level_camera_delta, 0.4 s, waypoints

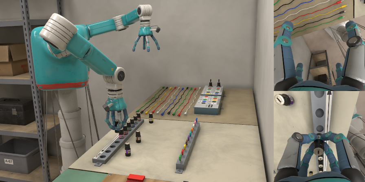R -102 414 1133, -2 100 0, -42 0 91, 17, tips 0 -16 122, 14 0 122, 0 14 122, -16 0 122. L 46 157 1712, 0 100 0, 13 0 -99, 126, tips 0 73 123, 73 0 123, 0 -73 123, -73 0 123. Base. Camera 498, -1 23 97, 100 5 0

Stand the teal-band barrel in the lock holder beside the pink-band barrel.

R498526501500496500485t500512494i481500489m500482489r518500490 L500500500 B500500500
